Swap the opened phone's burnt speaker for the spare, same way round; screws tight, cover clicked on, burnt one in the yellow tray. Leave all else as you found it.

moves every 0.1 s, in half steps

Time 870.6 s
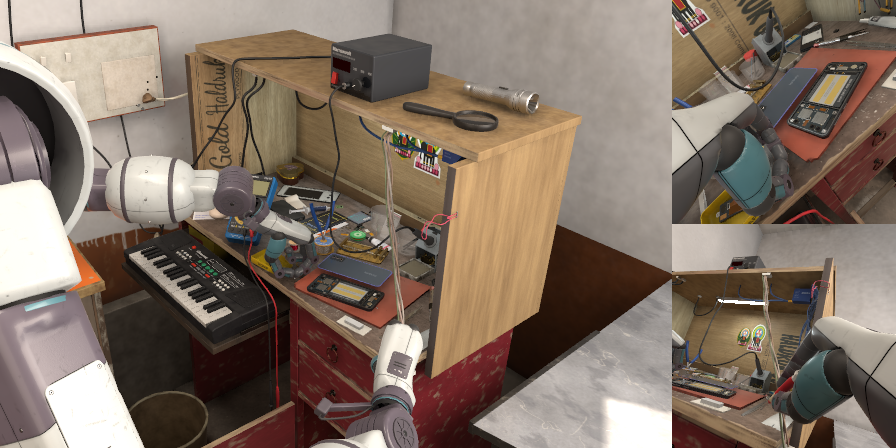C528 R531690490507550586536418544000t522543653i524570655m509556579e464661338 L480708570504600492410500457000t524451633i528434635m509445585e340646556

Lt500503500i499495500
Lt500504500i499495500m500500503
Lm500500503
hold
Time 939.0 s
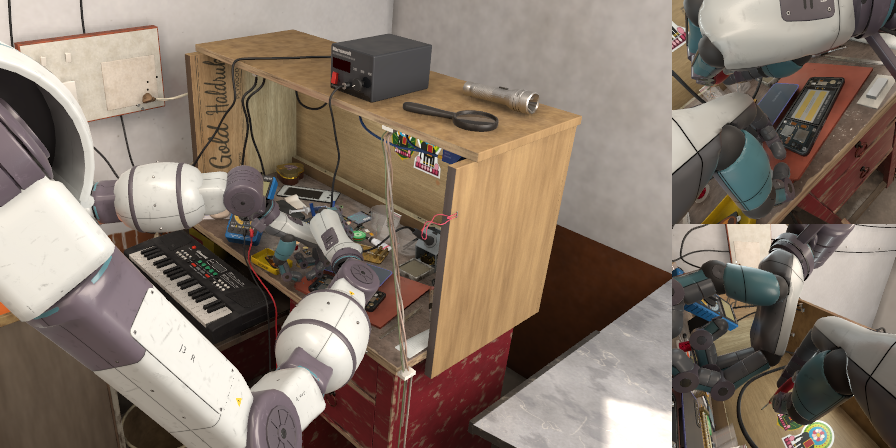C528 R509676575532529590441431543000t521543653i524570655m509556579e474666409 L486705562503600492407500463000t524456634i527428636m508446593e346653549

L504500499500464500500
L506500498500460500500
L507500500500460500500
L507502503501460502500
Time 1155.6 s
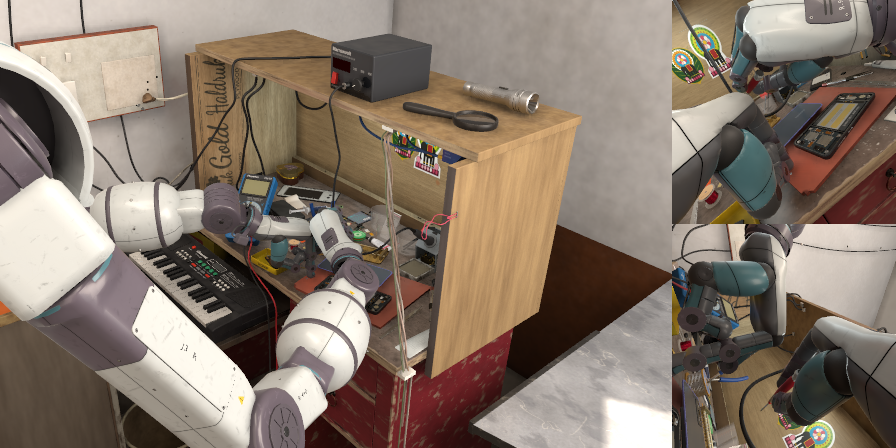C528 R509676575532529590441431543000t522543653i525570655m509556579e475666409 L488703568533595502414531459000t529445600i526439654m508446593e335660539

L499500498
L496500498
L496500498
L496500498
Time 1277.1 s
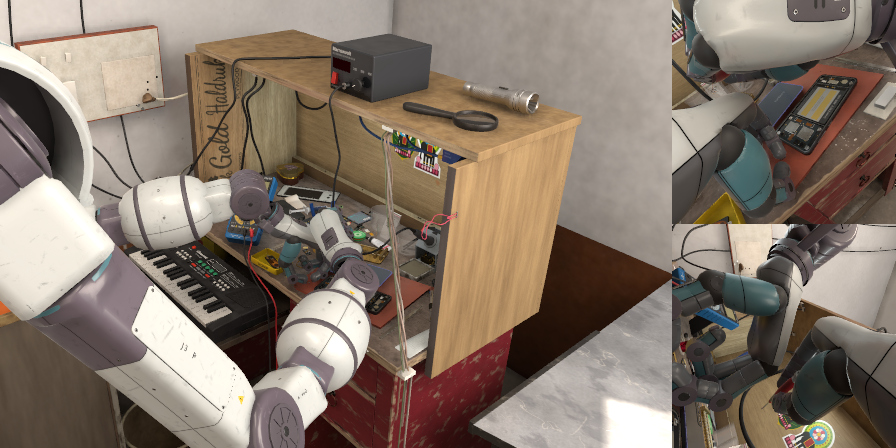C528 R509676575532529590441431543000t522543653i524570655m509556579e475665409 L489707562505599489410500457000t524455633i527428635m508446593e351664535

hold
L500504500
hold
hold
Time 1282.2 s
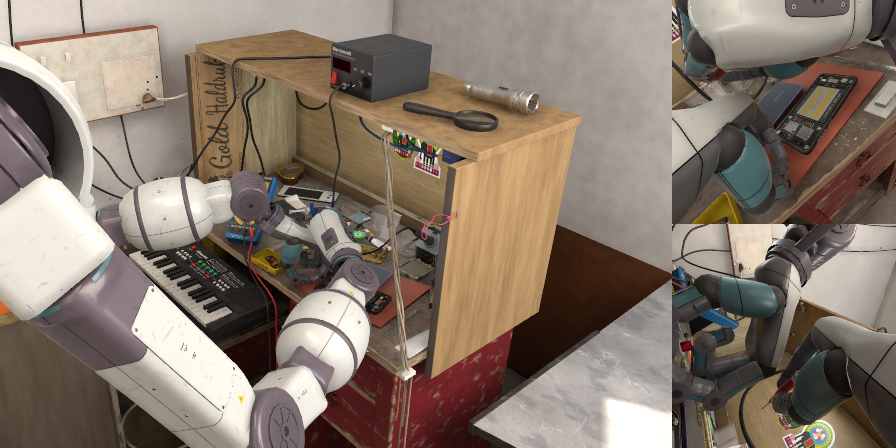C528 R509676575532529590441431543000t521543653i524570655m509556579e475665409 L489707562505599489410500457000t524450633i528434635m509445582e352664534

Lm500500501
hold
Lt500497499i500503499
Lm500500499
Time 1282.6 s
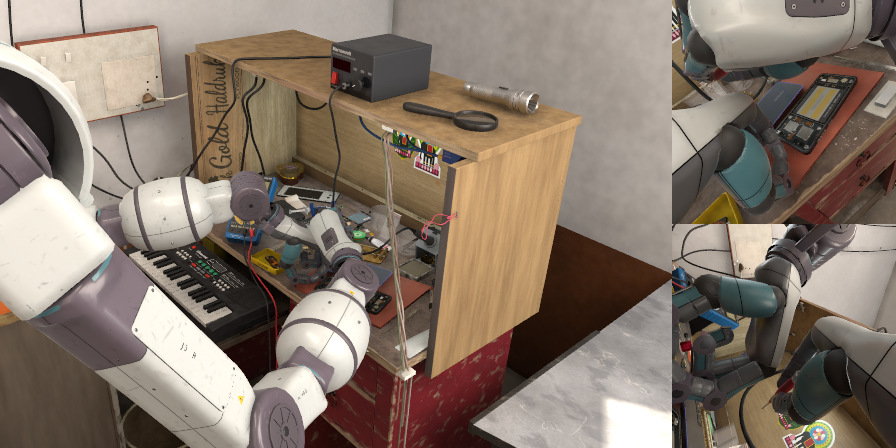C528 R509676575532529590441431543000t521543653i524570655m509556579e475665409 L489707562505599489410500457000t524450633i528434635m509445582e352664534

Li501503498
Lt501496498i501504498m500500498
hold
Lm500500498
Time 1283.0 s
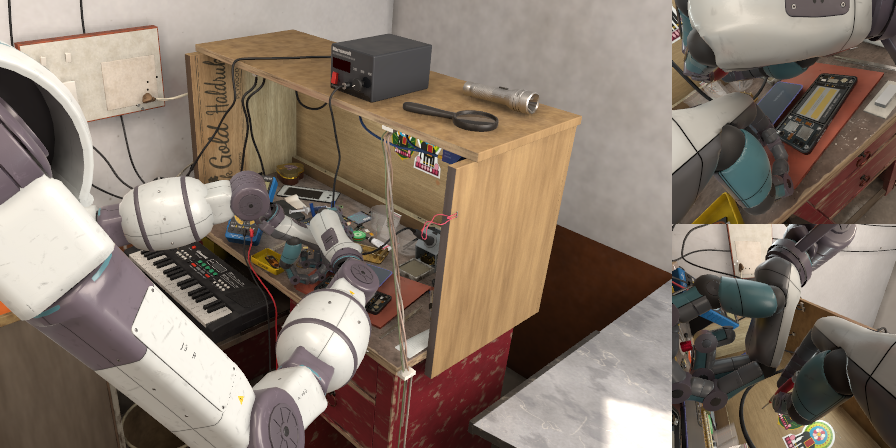C528 R509676575532529590441431543000t521543653i524570655m509556579e475665409 L489707562505599489410500457000t524450633i528434635m509445580e352664534

hold
hold
hold
hold
L499498498
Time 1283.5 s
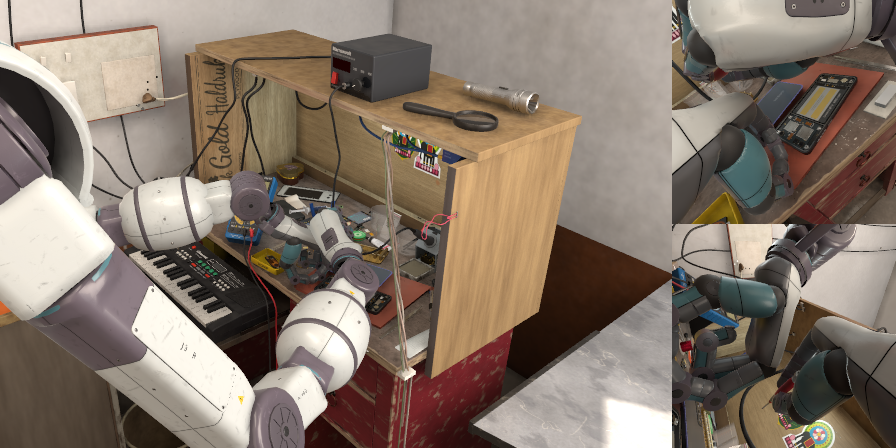C528 R509676575532529590441431543000t521543653i524570655m509556579e475665409 L489707562505599489410500457000t524450633i528434635m509445579e352664534

hold
L500496500
hold
hold
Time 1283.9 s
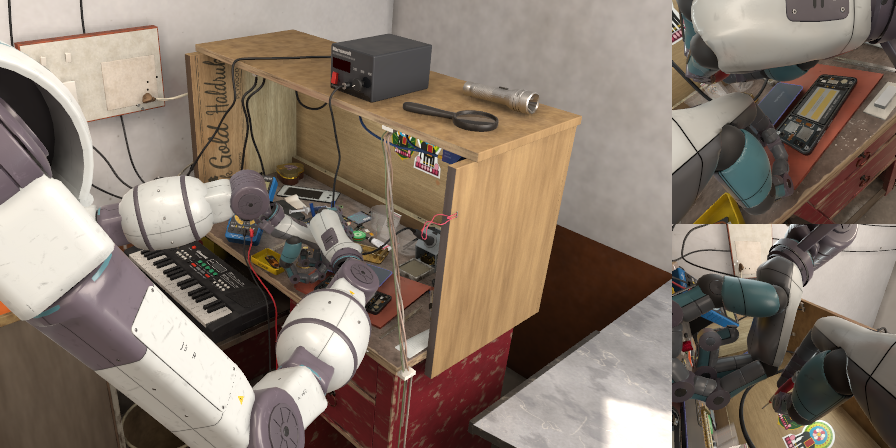C528 R509676575532529590441431543000t521543653i524570655m509556579e475665409 L489707562505599489410500457000t524450633i528434635m509445579e351664534

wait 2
L500494500
L500488500
L500484500
L500486500
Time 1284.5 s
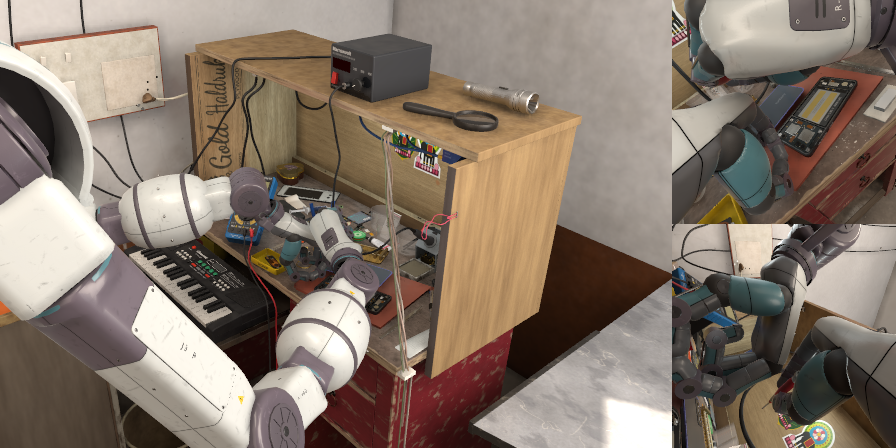C528 R509676575532529590441431543000t521543653i524570655m509556579e475665409 L489705562505599489410500457000t524450633i528434635m509445579e352663535

hold
hold
hold
hold
L494500499
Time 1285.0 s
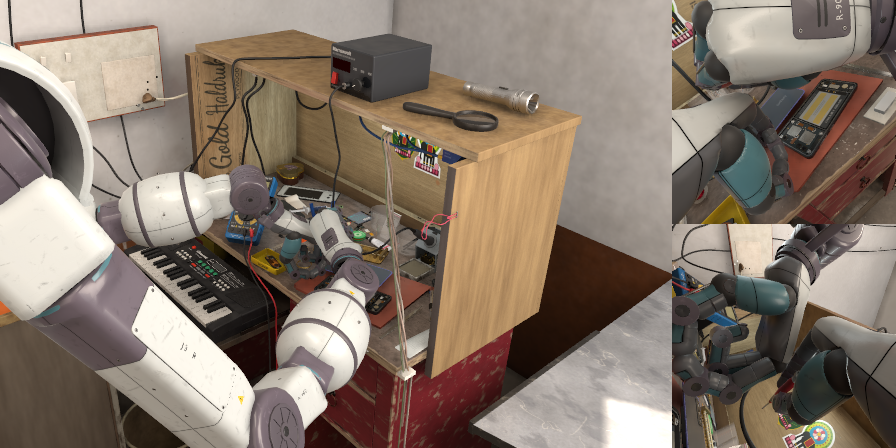C528 R509676575532529590441431543000t521543653i524570655m509556579e475665409 L489704562505599489410500457000t524450633i528434635m509445579e352663535

L491500497
L488500496
L488500496
L492500498
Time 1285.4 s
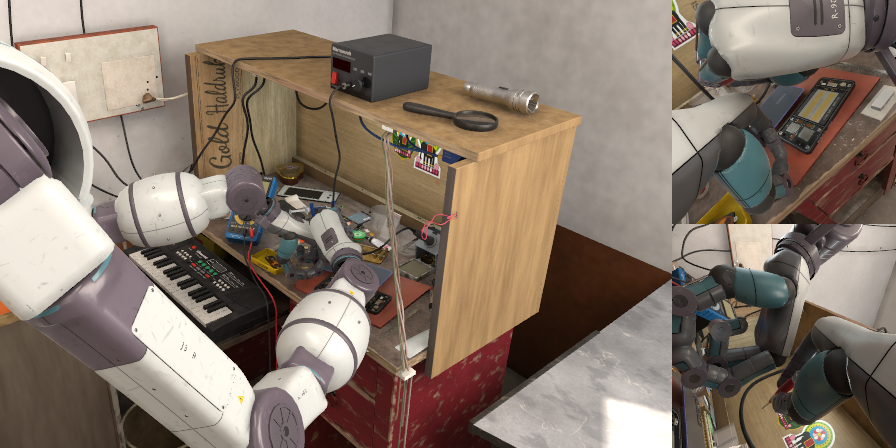C528 R509676575532529590441431543000t521543653i524570655m509556579e475665409 L487704561505599489410500457000t524450633i528434635m509445579e349663535

hold
hold
hold
L500500500500506500500
L500500500500514500500
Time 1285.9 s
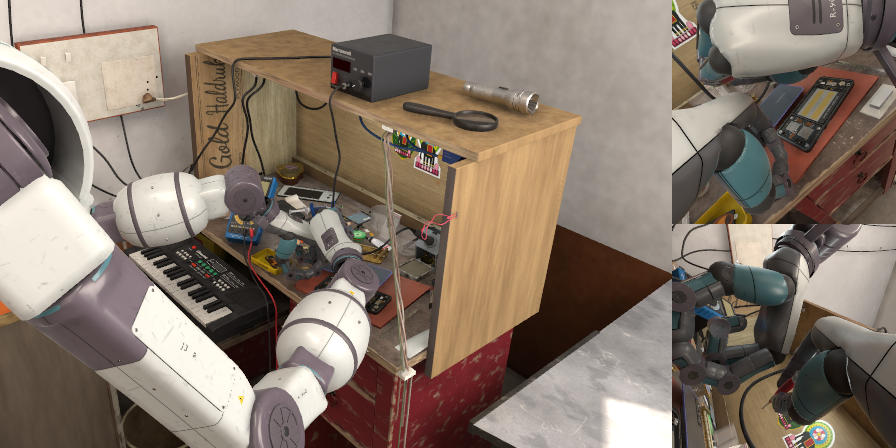C528 R509676575532529590441431543000t521543653i524570655m509556579e475665409 L487704561505599489409500458000t524450633i528434635m509445579e349663535

L498500501500518500500
L500500500499520498500
L502500499499520498500
L501500502500518500500
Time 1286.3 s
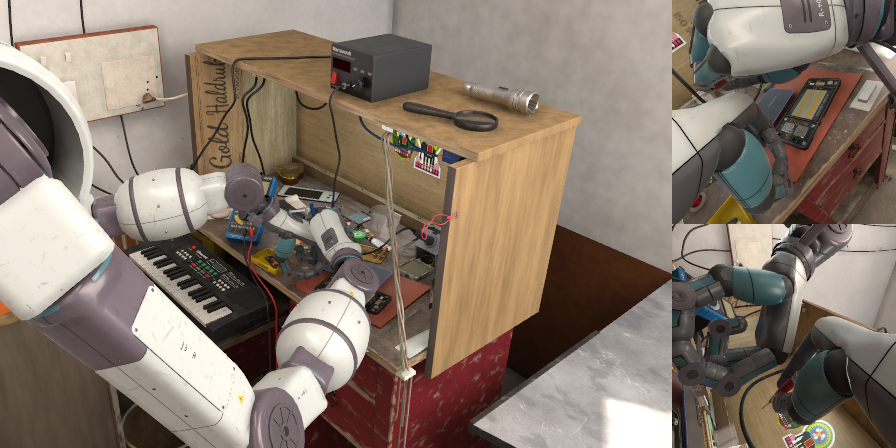C528 R509676575532529590441432543000t521543653i524570655m509556579e475665409 L487704561504599489405500470000t524450633i528434635m509445579e349660539

L500500500500518500500
Rt503510497 L500498500500518500500
L502498499498520501500
L503500501497520499500
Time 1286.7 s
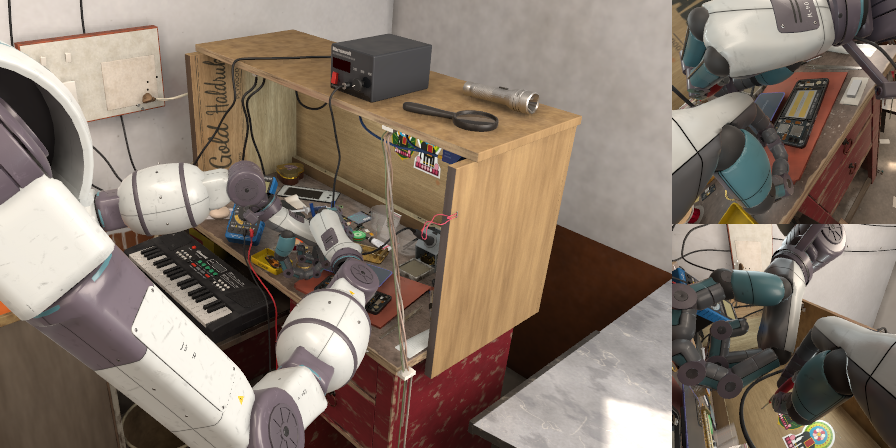C528 R509676575532529590441432543000t522543653i524570655m509556579e475665409 L487704561502599489401500484000t524450633i528434635m509445579e349658543

L501500502499518498500
L501500502500518500500
L500498500500518500500
L502500499500518500500
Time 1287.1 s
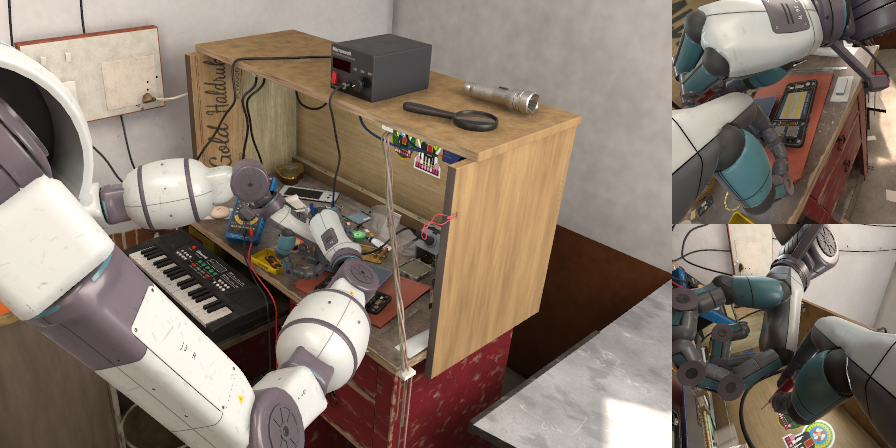C528 R509676575532529590441432543000t522543653i524570655m509556579e475665409 L487704561500599488400500498000t524450633i528434635m509445579e351655546

hold
L500500500498504501500
L500500500
hold
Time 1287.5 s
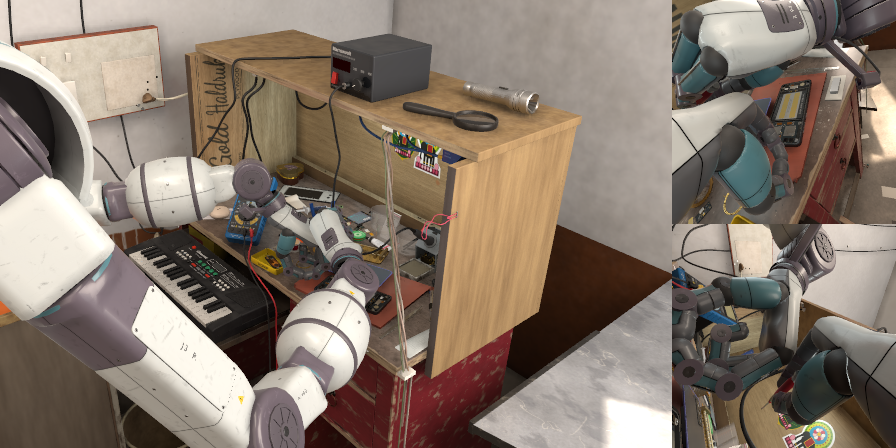C528 R509676575532529590441431543000t522543653i524570655m509556579e475665409 L487704561499599488400500502000t524450633i528434635m509445579e351654547

hold
Rt501509497 L500500500500492500500
L497500499500484500500
L497500499500482500500
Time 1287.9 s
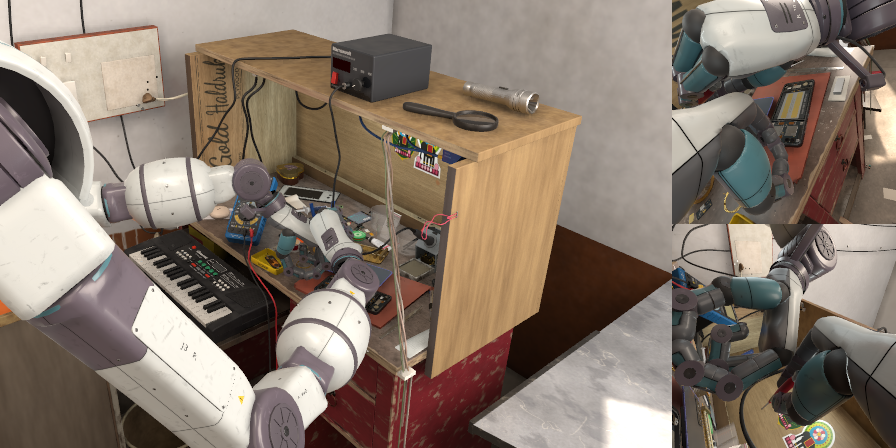C528 R509676575532529590441431543000t522543653i524570655m509556579e475665409 L487704561500599487400500497000t524450633i528434635m509445579e351655546

L500498500502482499500
L500500500502480499500
L499500498500480500500e491510489
L498500501500480500500
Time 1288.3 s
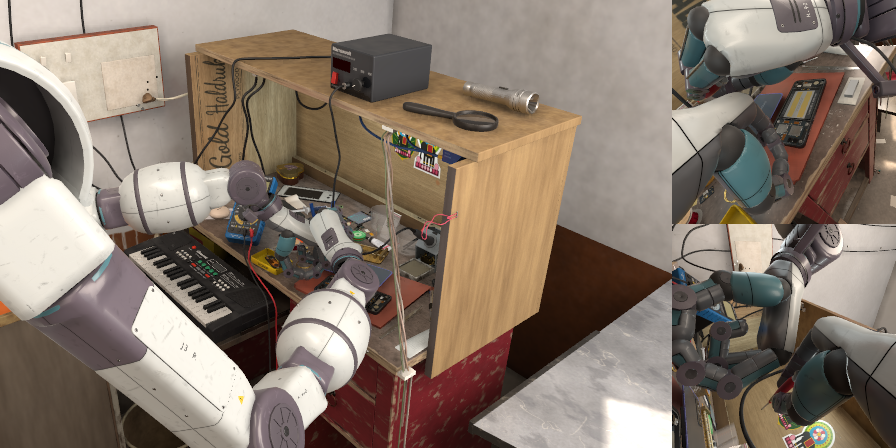C528 R509676575532529590441431543000t522543653i524570655m509556579e475665409 L487704561502599488401500484000t524450633i528434635m509445579e349657543

L498498501500480500500
L499500498500480500500
L500500500500482500500
L500500500502488499500
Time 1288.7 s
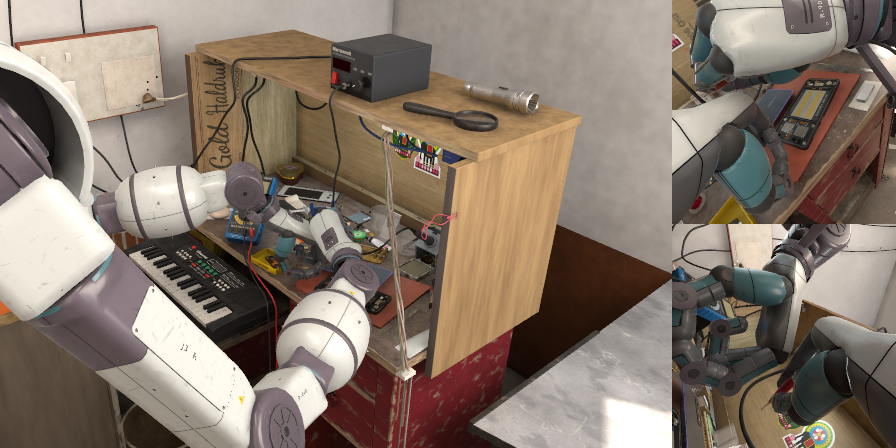C528 R509676575532529590441431543000t522543653i524570655m509556579e475666409 L486704561504599488405500470000t524450633i528434635m509445579e348660540

hold
hold
hold
R513500472498504501500
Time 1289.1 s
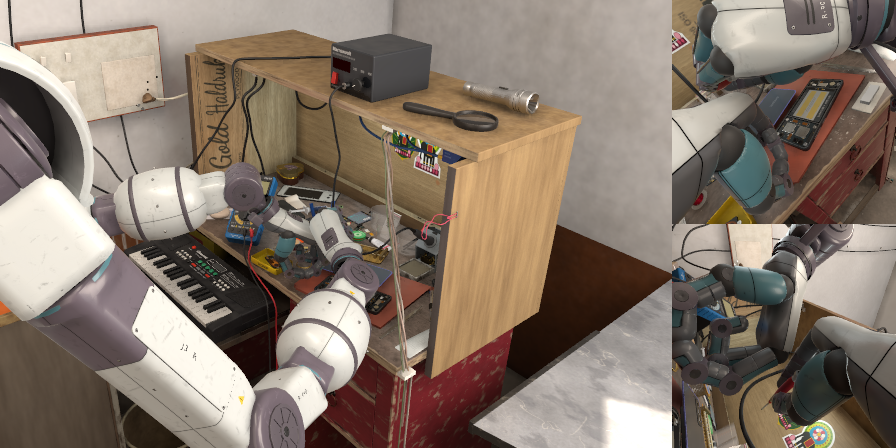C528 R509676575532529590441432543000t522543653i524570655m509556579e475666409 L486703561504599489405500468000t524450633i528434635m509445579e348660540

R525500443498506504500
R528498425500504507500
R520492425502502511500
R511488426505496516500
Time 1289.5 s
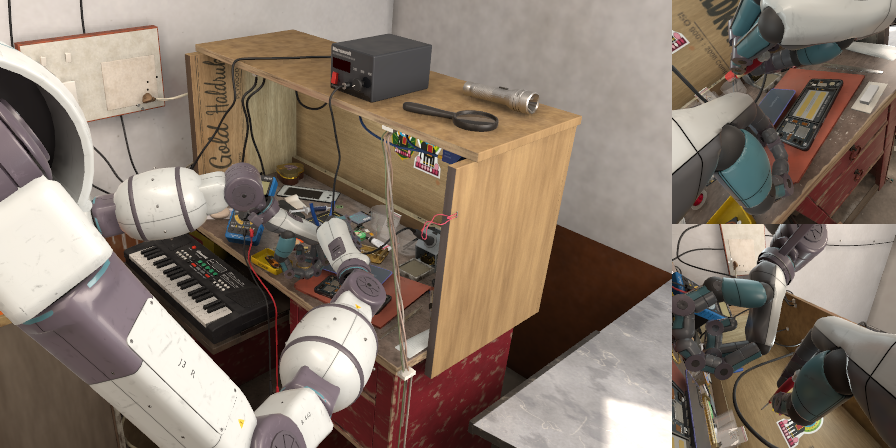C528 R513676564534531589445430545000t522543653i524570655m509556579e477666396 L487703561504599489405501468000t524450633i528434635m509445579e348660540

R504486428510490522500
R498492430509490525500
R496500428506496527500
R494510428500504526500
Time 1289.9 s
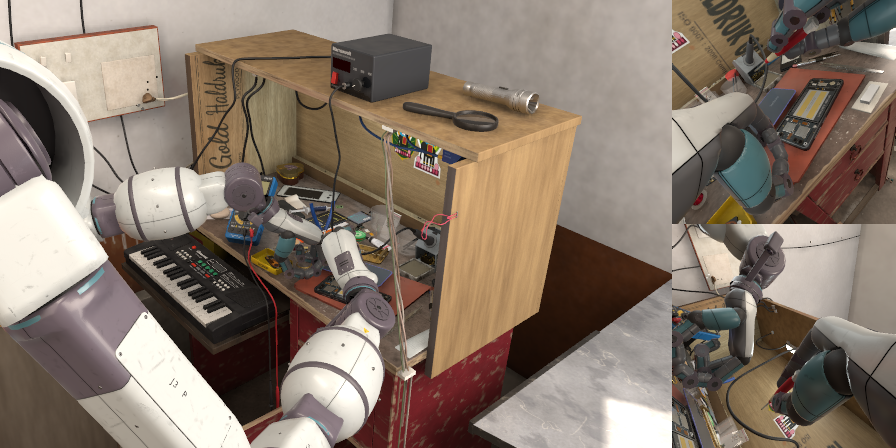C528 R513674547524532592457419539000t522543653i524570655m509556579e476667382 L487704561504599489405500468000t524450633i528434635m509445579e348660540

R493518426496510524500
R494522428494512523500
R495522429495514525500
R503518431496512527500
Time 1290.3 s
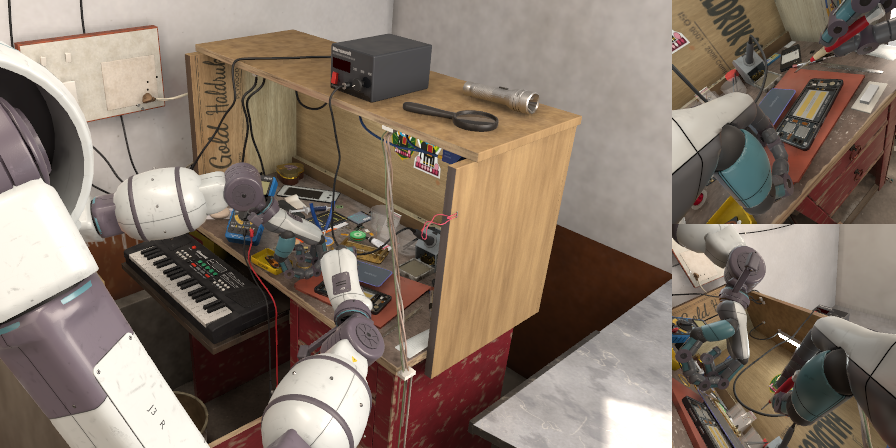C528 R512677534524539589472415545000t522543653i524570655m509556579e469668367 L486703561504599489405501468000t524450633i528434635m509445579e348660540

R504514433498508530500
R512508435501506531500
R512508435501506531500
R514506434501508531500
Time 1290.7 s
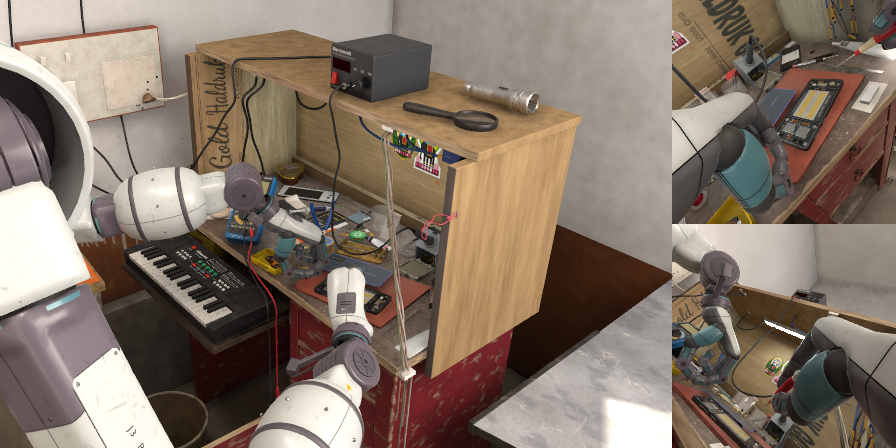C528 R513680520521545587494412547000t522543653i524570655m509556579e465667355 L487703561504599489405501468000t524450633i528434635m509445579e348660540

R515506435501508531500
R519510438501506531500
R528514441501506528500
R540520443500506526500
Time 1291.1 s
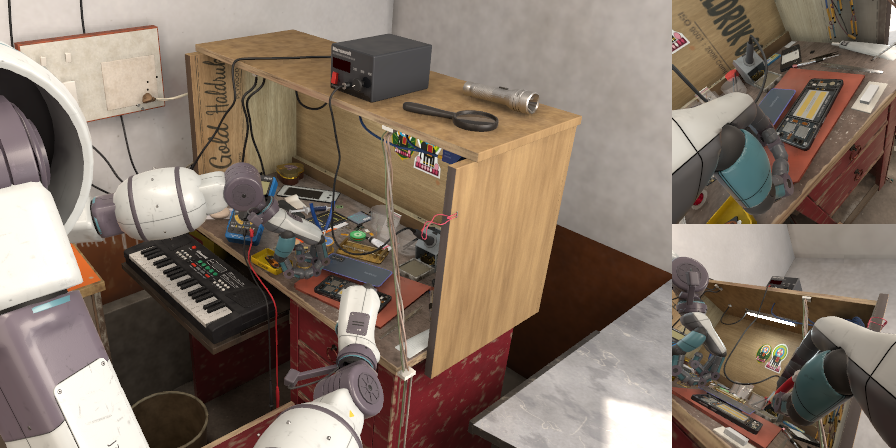C528 R517682505514548586517413546000t522543653i524570655m509556579e462664344 L486703561504599489405501468000t524450633i528434635m509445579e348660540

R546526446500506526500
R552528447500506526500
R551528453501506523500
R535518470
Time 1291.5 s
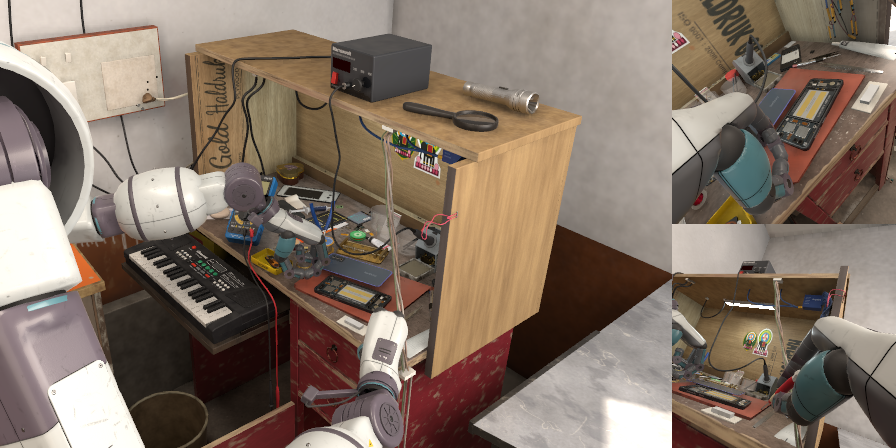C528 R527688494508550586534417545000t522543653i524570655m509556579e464661338 L486704561504599489405500468000t524450633i528434635m509445579e348660540

R514508489501502504500
hold
hold
hold
